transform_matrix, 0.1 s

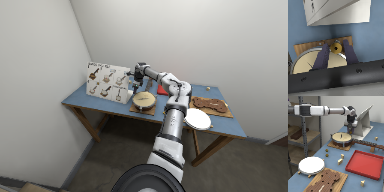R 884 143 92, 2 26 -97, 100 -8 0, 32. Base. Camera 254 7 599, 75 7 -66, 9 -100 0
matrix: 0.072 0.997 0.024 0.884 0.964 -0.075 0.256 0.143 0.257 0.004 -0.966 0.092; gripper: 0.032
base: 0.000 0.000 0.000

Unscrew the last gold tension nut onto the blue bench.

matrix: 0.451 0.885 0.117 0.883 0.853 -0.466 0.235 0.143 0.262 -0.006 -0.965 0.092; gripper: 0.000
